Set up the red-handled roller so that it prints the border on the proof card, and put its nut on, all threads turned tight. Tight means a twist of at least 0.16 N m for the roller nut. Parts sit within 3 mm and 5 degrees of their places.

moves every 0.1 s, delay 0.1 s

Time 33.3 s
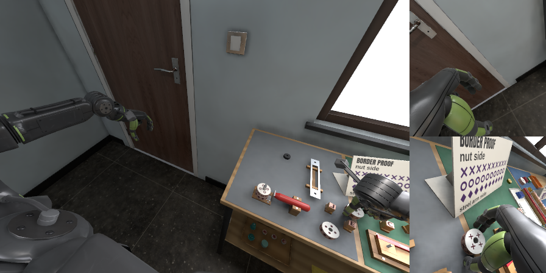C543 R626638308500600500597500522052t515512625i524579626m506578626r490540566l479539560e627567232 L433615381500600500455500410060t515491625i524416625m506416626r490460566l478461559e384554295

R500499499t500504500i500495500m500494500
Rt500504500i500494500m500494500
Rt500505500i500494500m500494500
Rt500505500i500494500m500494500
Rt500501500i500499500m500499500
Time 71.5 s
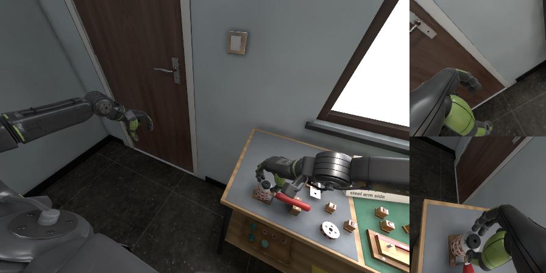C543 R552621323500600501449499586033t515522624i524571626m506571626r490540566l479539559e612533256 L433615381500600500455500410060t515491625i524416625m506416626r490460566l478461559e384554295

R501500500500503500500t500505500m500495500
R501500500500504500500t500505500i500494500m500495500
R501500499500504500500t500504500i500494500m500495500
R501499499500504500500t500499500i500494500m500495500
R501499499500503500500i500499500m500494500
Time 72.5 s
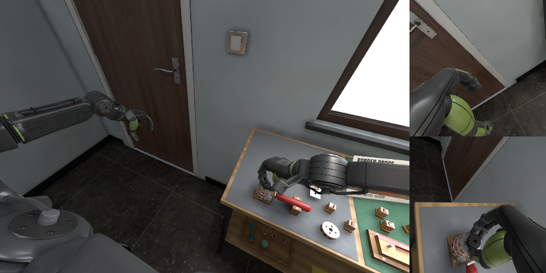C543 R552622323500600500472500596019t514528624i524562626m506563625r490540563l479539557e613539256 L433615381500600500455500410060t515491625i524416625m506416626r490460566l478461559e384554295

R501499499500546501500t503512497i498493498m500494498r500500497l501501498
R500499499501553500500t503514497r500500497l500500498
R500499499501555500500t503515496i498492497m500493497r500500497l500500498e468509534
R500499499500555500500l500500498
R500499499500555500500t504515496r500501497l500501498
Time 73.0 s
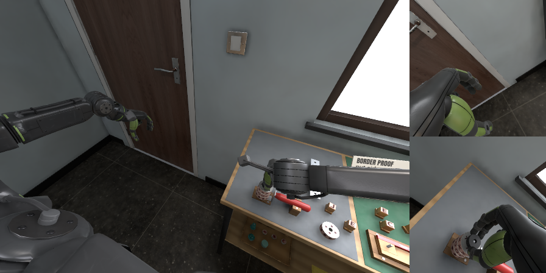C543 R553622323499600501553500585019t514528624i524562626m506562625r490540560l479540554e606545266 L433615381500600500455500410060t515491625i524416625m506416626r490460566l478461559e384555295

R500499498500555500500i499492498l500501498
R500499498499556500500
R500499498499555500500e464504520
R499499498499555500500r500501499l500501499e464495517
R499498499500555500500e472510513
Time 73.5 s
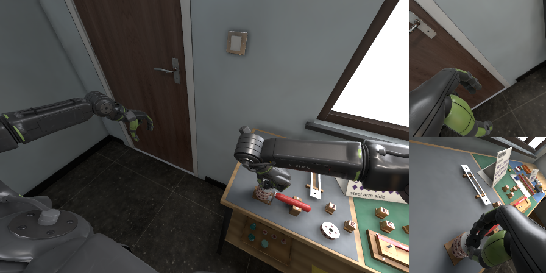C543 R553622323500600500599500488019t515528624i524562626m506562625r490541557l478541552e584550281 L433615381500600500455500410060t515491625i524416625m506416626r490460566l478461559e384554295

R500499499501555500500e482527508
R501500498500555501500r499501499
R501500498500554501500e488512504
R501499499500554500500 Le500501501
R501499499501555500500
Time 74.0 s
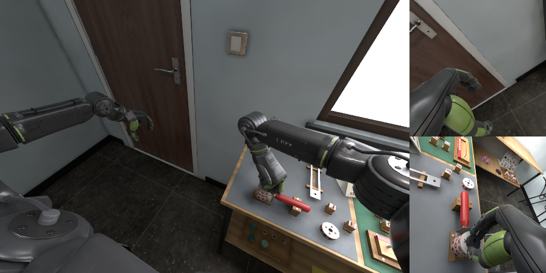C543 R552622323500600500541500409019t515528624i524562626m506562625r490542556l478542551e578560283 L433615381500600500455500410060t515491625i524416625m506416626r490460566l478461559e384554295

R501500498501555500500e510505497
R501499499501554500500e517495494
R501499499500554500500
R502500499501555501500
R502500499501555501500
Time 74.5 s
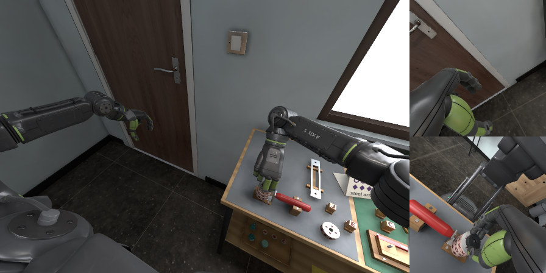C543 R552622323500600500444500417019t515528624i524562626m506562625r490542556l478542551e590561278 L433615381500600500455500410060t515491625i524416625m506416626r490460566l478461559e384554295

R501500499501555500500
R501500499501555500500
R502500499501555501500m499494498r500501500
R502500499501555501500
R501500499501555500500
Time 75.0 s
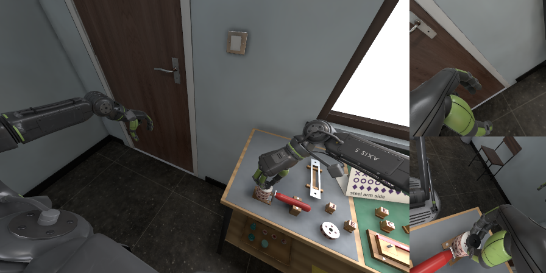C543 R552622323500600499400500495019t515529624i524563626m506562625r490543556l478542551e608561264 L433615381500600500455500410060t515491625i524416625m506416626r490460566l478461559e384554295

R501500498502549500500e520472476 Le500501502
R500499498502541500500
R500499498501527500500e501471496
hold
hold
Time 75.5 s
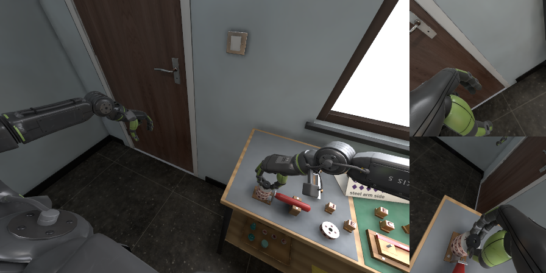C543 R552622323500600500422500562019t515528624i524562626m505562625r490543556l478542551e617547254 L433615381500600500455500410060t515491625i524416625m506416626r490460566l478461559e384555295

hold
R500499498500496500500t502513496m500496498
R500499498500490500500t501506499i499496499m500498499
R501500499500482500500t500499500i500501500m500501500
R501500499500473500500t500497500i500503500m500503500
